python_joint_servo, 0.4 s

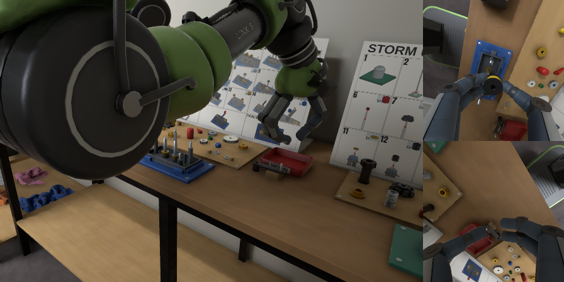R joints -1 -10 119 -23 -76 -145, 451 -255 111, 0 0 -100, -82 58 0, 21, tips 0 -20 129, 12 18 130, -12 19 130. L joints -39 -5 113 -30 -81 -132, 418 21 103, 0 0 -100, 98 20 1, 23, tips 0 21 145, 12 -19 146, -12 -19 146. Torso joints 642. Base. Camera -50 -405 302, 78 51 -37, 56 -83 5
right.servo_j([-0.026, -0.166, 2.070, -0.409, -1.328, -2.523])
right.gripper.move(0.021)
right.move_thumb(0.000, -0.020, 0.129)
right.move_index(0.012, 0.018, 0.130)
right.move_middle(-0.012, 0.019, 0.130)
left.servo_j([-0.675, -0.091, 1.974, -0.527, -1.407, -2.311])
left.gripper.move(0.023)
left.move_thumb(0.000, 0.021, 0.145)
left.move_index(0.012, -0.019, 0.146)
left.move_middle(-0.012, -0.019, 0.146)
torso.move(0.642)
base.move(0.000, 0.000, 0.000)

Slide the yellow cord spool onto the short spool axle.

left.servo_j([-0.717, -0.082, 1.977, -0.536, -1.442, -2.283])
left.gripper.move(0.008)
left.move_thumb(0.000, 0.013, 0.143)
left.move_index(0.012, -0.013, 0.145)
left.move_middle(-0.012, -0.013, 0.144)
